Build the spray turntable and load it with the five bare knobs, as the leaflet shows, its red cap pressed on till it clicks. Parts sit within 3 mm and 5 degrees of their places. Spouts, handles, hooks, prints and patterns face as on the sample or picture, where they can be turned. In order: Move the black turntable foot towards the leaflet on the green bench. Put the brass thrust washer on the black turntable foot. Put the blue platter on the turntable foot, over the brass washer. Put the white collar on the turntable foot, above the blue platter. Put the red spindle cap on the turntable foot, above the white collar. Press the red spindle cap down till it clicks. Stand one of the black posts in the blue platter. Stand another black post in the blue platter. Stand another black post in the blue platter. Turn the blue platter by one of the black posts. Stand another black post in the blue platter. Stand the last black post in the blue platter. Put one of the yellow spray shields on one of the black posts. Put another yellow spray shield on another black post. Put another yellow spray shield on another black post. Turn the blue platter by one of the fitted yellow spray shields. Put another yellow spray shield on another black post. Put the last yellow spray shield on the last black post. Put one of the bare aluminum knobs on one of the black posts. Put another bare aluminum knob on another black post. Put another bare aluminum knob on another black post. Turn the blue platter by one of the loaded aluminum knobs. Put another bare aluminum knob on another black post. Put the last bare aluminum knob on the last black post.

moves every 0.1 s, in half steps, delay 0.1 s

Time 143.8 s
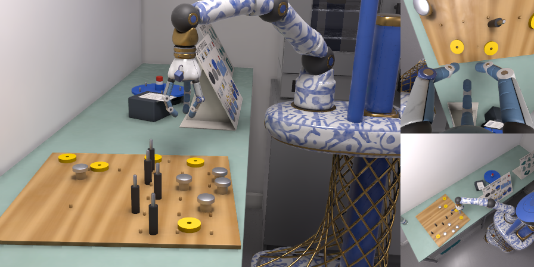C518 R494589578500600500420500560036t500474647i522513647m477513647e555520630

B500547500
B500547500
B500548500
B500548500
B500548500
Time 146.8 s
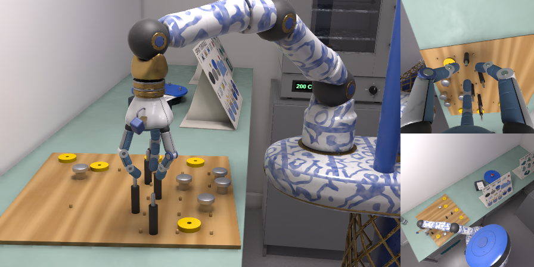C518 R481589475500600500420500560036t500474647i522513647m477513647e543520528

R504518511t500503500i498498500m503498500
R506536518t500504499i495497498m506497498
R505542515t500512495i485491493m516491492
R503538507t500503499i497498499m504498499
R500524502t500508497i491494496m510494496
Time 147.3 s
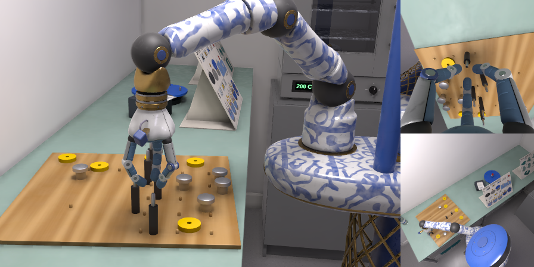C518 R482596478500600500420500560017t500482644i514508643m486508643e543518529

R500508500t500495503i507504504m493504504
Rt500495502
hold
Ri503502501
hold
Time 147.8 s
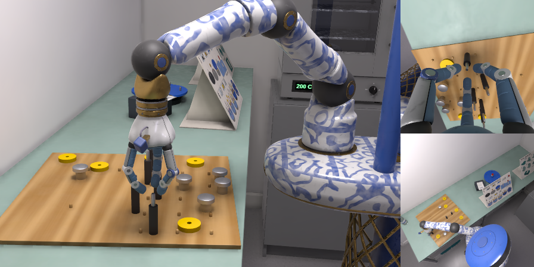C518 R482598478500600500420500560028t500478646i519511647m481511646e543519529

hold
R500522500
R500546500502500500500
R498550500
R500544500
R500534500
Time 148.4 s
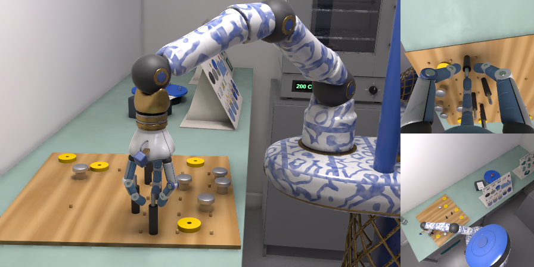C518 R482607478500600501420500560028t500478646i519511647m481511647e542522527

R500524500
R500512500
hold
hold
hold
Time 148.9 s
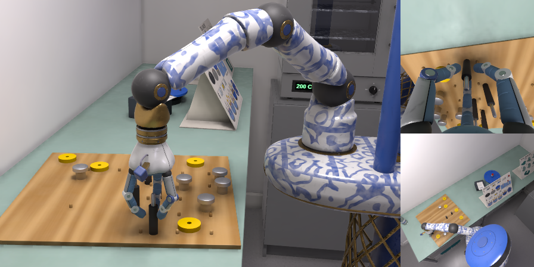C518 R482612478500600501420500560028t500478646i519511647m481511647e541523526

hold
Rt500504500i496498500m504497500
hold
Rt500504500i496498500m504497500
Rt500504500i496497500m505497500
Rt500504500i496497500m505498500
Rt500504500i496497500m505497500
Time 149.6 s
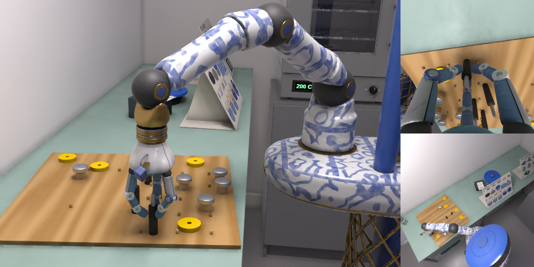C518 R482612478500600501420500560017t500483647i514508647m486508647e541523526

Rt500499500i498499500m500500499
Rt500505498i493497497m507495496
Rt500510495i487493492m513492492
Rt500514493i483491489m517490489
Ri484491490m516490490
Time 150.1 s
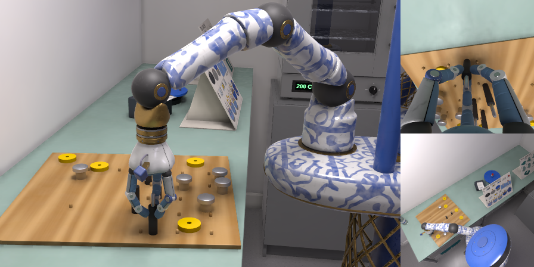C518 R482612478500600501420500560013t500484646i512507646m488507646e541523526

Rt500511495i488493493m514492492
Rt500509496i490494494m511493494
hold
hold
R500486502
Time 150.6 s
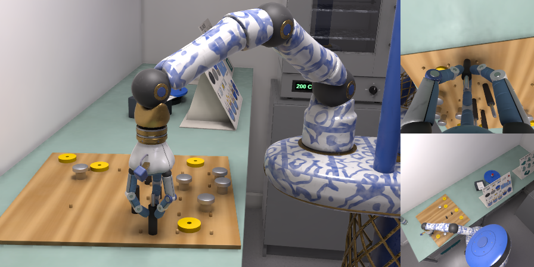C518 R482612478500600501420500560013t500484646i513507646m488507646e541523526

R501470504
R501452515500502500500
R499442531500504500500
R495438558500504500500
R492440582500504500500
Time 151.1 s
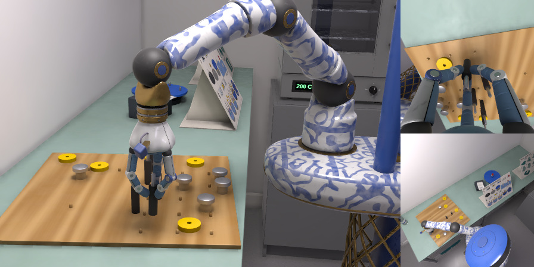C518 R481599485500600500421500562013t500484646i513507646m488507646e544514532

R492442594500506500500i489494494m511492494
R494442595500506500500t500511495i487493493m513491493
R493448597500506498500t500512494i486492491m514490491
R490458600502506498500t500513494i485491491m515489491
R490474604502506498500
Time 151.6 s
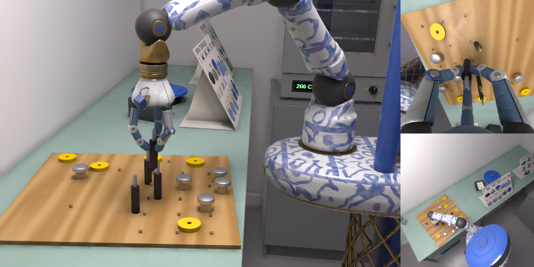C518 R479585509500600499425500566013t500484646i512507646m488507646e549503544

R491488607500506500500
R491496609500506500500
R492498611502506500500
R491498609502506498500
R491498609500506498500
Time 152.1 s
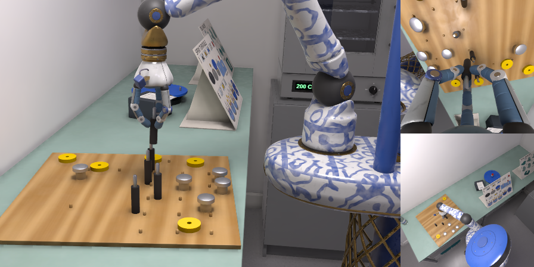C518 R476583539499600500428500570013t500484646i512507646m488507646e552496557

R491500609500506500500
R491498609502506500500
R493498609502506500500
R491498609
R490498610502504500500
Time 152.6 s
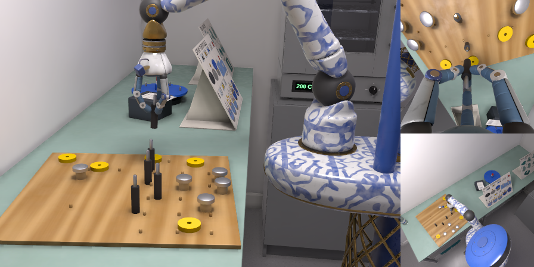C518 R474583569500600499432500574013t500484646i512507646m488507646e551494567

R490500610502506500500
R491500609500506500500
R491498609500506500500
R493498609500506500500
R493498609502506500500
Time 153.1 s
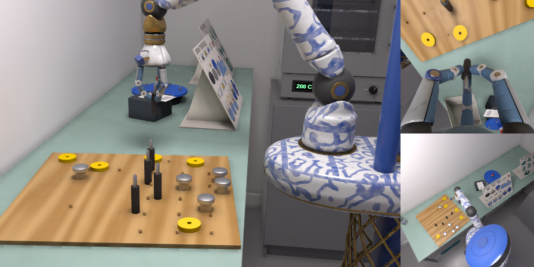C518 R471582599500600499436501577013t500484646i512507646m488507646e546497577

R491500609502506500500
R491500609502506500500
R492498611500506500500
R493498609500506502500t500513493i486491492
R491500609502506502500
